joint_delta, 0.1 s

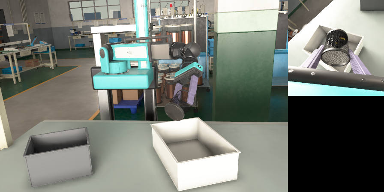R joints -49 94 110 -42 -72 -74, 655 434 182, 72 -15 -68, -58 -66 -47, 79. Torso joints 673. Camera 1602 458 507, -94 -17 -29, -16 98 -6

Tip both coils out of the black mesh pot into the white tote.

R487481539433440489490
